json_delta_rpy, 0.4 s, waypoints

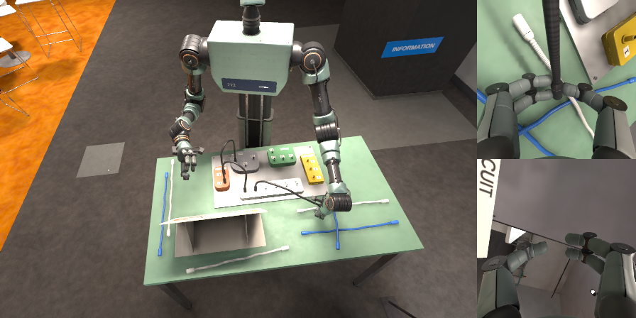R 533 -161 421, 90 44 -1, -17 36 92, 23, tips 0 -20 129, 12 19 131, -12 20 131. L 386 383 55, -40 -12 -91, -89 31 35, 10, tips 0 15 129, 12 -13 130, -12 -12 130. Base. Camera 1030 139 1188, -61 -14 -78, -17 98 -4

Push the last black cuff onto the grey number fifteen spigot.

{"right": {"position": {"x": -0.2, "y": 0.1, "z": 0.2}, "grip": 0.19, "thumb": {"thumb_x": 0.0, "thumb_y": 0.2, "thumb_z": 0.0}, "index": {"index_x": 0.0, "index_y": -0.1, "index_z": 0.1}, "middle": {"middle_x": 0.0, "middle_y": 0.1, "middle_z": -0.1}}, "left": {"position": {"x": -10.7, "y": -57.3, "z": 10.7}, "rotation": {"roll": -16.6, "pitch": -11.2, "yaw": 20.6}, "grip": 0.00, "thumb": {"thumb_x": 0.0, "thumb_y": -13.6, "thumb_z": -8.6}, "index": {"index_x": 0.0, "index_y": 12.5, "index_z": -6.8}, "middle": {"middle_x": 0.0, "middle_y": 11.8, "middle_z": -6.4}}, "base": {"forward": 0.1, "left": 0.1, "turn_left": 0.0}}
